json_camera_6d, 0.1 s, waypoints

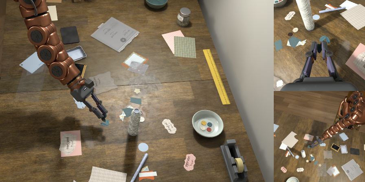R -134 81 1387, 63 76 17, -60 61 -51, 13. Camera 1234, 9 -59 -80
{"arm": {"position": [-0.134, 0.081, 1.387], "rotation": [0.494, -0.216, -0.842, -0.602, 0.614, -0.511], "gripper": 0.013}}

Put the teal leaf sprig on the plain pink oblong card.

{"arm": {"position": [-0.242, 0.144, 1.351], "rotation": [0.396, -0.149, -0.906, -0.791, 0.446, -0.419], "gripper": 0.011}}
